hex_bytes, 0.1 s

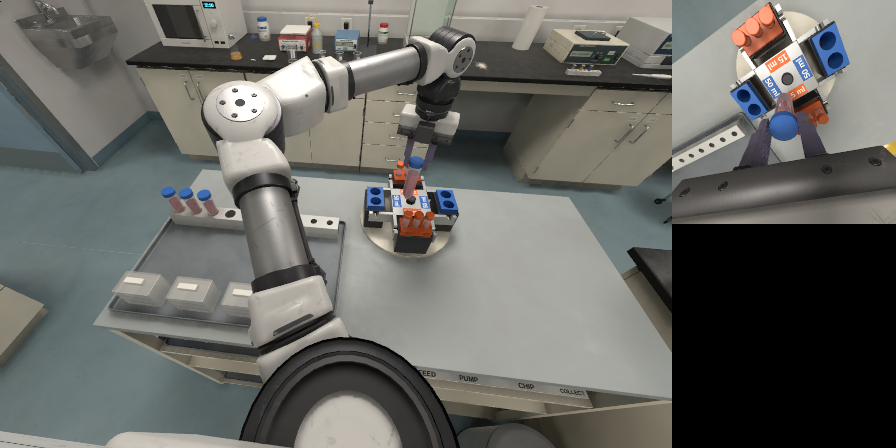R 189 373 501, 0 100 0, 92 0 -38, 33. Base. Head 6 50. Camera 611, 0 77 64, 100 0 0

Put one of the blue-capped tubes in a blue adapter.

8579277F88037F973CFF8800800800800800
